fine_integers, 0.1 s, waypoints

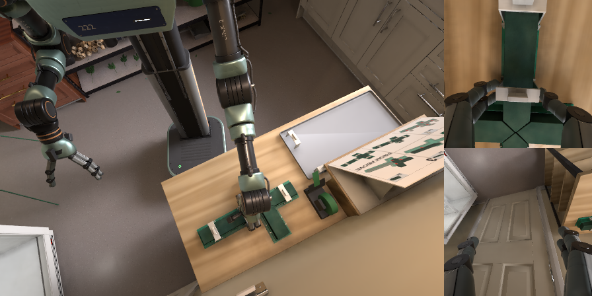R 408 -273 246, 60 1 -80, -12 99 -8, 126, tips 0 -75 146, 12 74 147, -12 74 147. L 554 270 61, 4 -10 -99, -93 -38 0, 60, tips 0 39 145, 12 -39 146, -12 -39 147. Base. Camera 634 241 943, -37 -4 -93, 9 99 -7
40836,-27319,24563,-1808,24923,-519,12610,0,-7491,14557,1151,7365,14673,-1152,7366,14673,55445,26952,6073,25541,-17218,1416,6029,0,3873,14509,1152,-3863,14642,-1151,-3870,14676,0,0,0

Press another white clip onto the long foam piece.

40742,-27385,24585,-1810,24921,-522,12610,0,-7487,14560,1152,7360,14675,-1151,7360,14675,55413,26876,3619,25541,-17218,1413,4582,0,508,13427,1152,-1080,13955,-1151,-1089,13992,-30,54,1
